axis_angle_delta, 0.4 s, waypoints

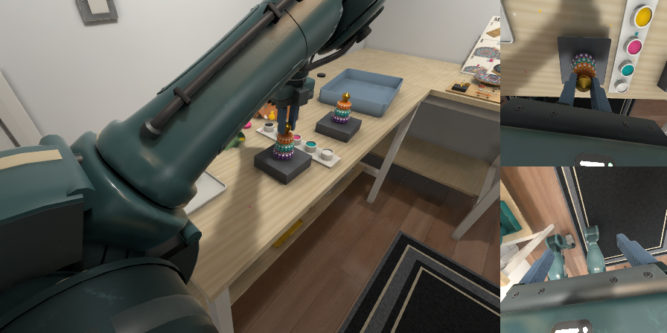R 329 -125 121, 0 0 -100, 0 -100 0, 110. L 533 404 134, 0 1 -100, 99 -15 0, 24. Base. Head 47 39. Camera 87 63 449, 53 57 -63, 73 -68 0

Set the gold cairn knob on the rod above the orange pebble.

right position: 0.0 0.0 0.1
left position: 0.1 -0.1 -0.1; rotation: -0.32 0.01 0.95 2.3; gripper: 3.5
base: 0.0 0.0 0.0
head: -0.1 0.0
